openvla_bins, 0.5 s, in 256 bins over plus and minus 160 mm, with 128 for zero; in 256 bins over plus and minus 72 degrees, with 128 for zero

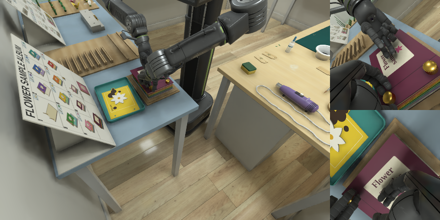R -59 -175 773, 49 79 -37, -12 48 87, 18, tips 13 24 104, 20 55 105, 6 55 106, -8 34 56, -18 33 50. L -57 -93 740, 1 64 77, 58 62 -53, 23, tips 12 -23 104, 20 -58 104, 5 -58 104, -9 -36 47, -18 -35 43. Base. Camera 1368, 1 -64 -77

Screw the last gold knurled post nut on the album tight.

128 128 128 128 128 128 70 128 128 128 128 128 128 128 128 127 128 128 128 128 128 128 128 127 129 128 85 77 46 128 124 128 127 132 128 128 133 128 128 129 135 128 130 134 128 128 128
